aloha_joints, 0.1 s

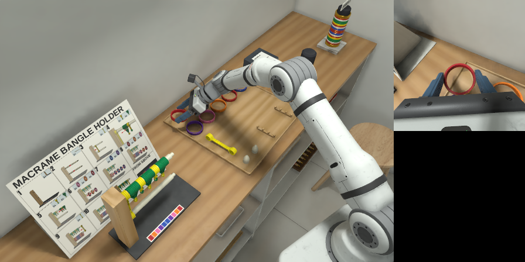R joints 3 61 74 -111 -45 -104, 800 105 71, 36 64 -67, 79 -59 -14, 67. Torso joints 518. Base. Camera 15 547 1015, 54 -36 -76, -56 -83 0
[0.059, 1.057, 1.284, -1.938, -0.792, -1.820, 0.61, 0.518, 0.000, 0.000, 0.000]

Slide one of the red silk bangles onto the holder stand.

[0.059, 1.013, 1.383, -1.849, -0.844, -1.770, 0.52, 0.518, 0.000, 0.000, 0.000]
